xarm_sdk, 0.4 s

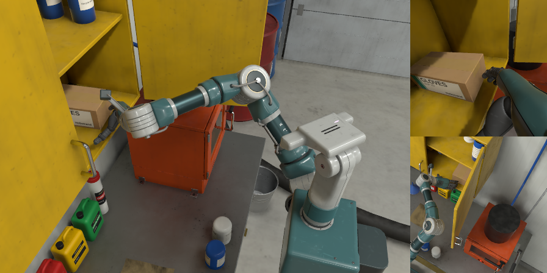R 680 -120 625, 72 11 -68, 15 -99 0, 96, tips 15 -26 115, 21 119 116, 4 120 118, -13 120 113, -28 117 92. Camera 188 576 1320, 19 -71 -68, -96 -27 1
arm.set_servo_cartesian([680.2, -120.4, 625.3, 179.7, -46.8, 8.7])
arm.set_gripper_position(850)
arm.move_thumb(14.9, -26.0, 114.9)
arm.move_index(21.5, 118.6, 115.9)
arm.move_middle(3.9, 119.7, 117.5)
arm.move_ring(-12.6, 120.0, 113.4)
arm.move_little(-28.3, 117.2, 92.1)

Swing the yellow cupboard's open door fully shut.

arm.set_servo_cartesian([601.4, -121.1, 637.8, 178.7, -51.7, 9.5])
arm.move_thumb(14.9, -26.5, 114.8)
arm.move_index(21.3, 119.4, 115.4)
arm.move_middle(4.0, 119.2, 117.6)
arm.move_little(-28.3, 117.5, 92.5)
